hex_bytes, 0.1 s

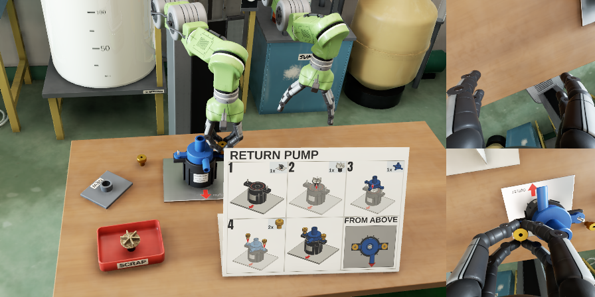R 43 842 993, 0 100 1, -100 0 3, 0, tips 19 -8 145, 18 8 145, -18 8 145, -18 -8 146. L 286 847 1158, -10 99 -6, -96 -8 26, 126, tips 18 74 147, 18 -74 147, -18 -74 147, -18 74 147. Base. Camera 1833, 3 65 76, 100 -5 0

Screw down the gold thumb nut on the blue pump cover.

7F98037E87FE800531E6A80080080080081A8038008127F98007EB802800800800800800800000800800800800800800800800800800800800800800800
